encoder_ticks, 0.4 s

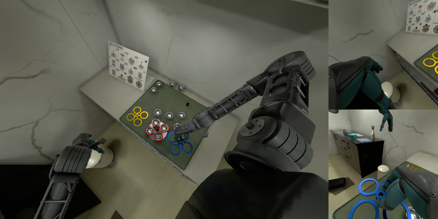R joints 15 92 -78 136 15 -6 63, 216 -212 972, -23 38 -90, 86 51 0, 13, tips 16 24 124, 16 59 126, 7 45 62, -10 43 56. L joints 49 37 -61 115 28 -87 63, 526 102 1107, 0 0 -100, -100 0 0, 96, tips 15 12 123, 21 -106 124, 4 -106 125, -13 -107 122. Torso joints 529. Base. Camera 201 -48 1673, 29 -35 -89, -76 -65 0
2219,3090,1166,3590,2222,1975,2767,13,16,24,124,16,59,126,7,45,62,-10,43,56,2604,2467,1354,3355,2363,1054,2761,96,15,12,123,21,-106,124,4,-106,125,-13,-107,122,529,0,0,2048

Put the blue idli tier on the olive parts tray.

2080,2988,1241,3475,1893,1993,3029,0,18,43,120,19,41,119,7,45,62,-10,42,56,2604,2467,1354,3355,2363,1054,2761,96,15,12,123,21,-106,124,4,-106,125,-13,-107,122,529,0,0,2048
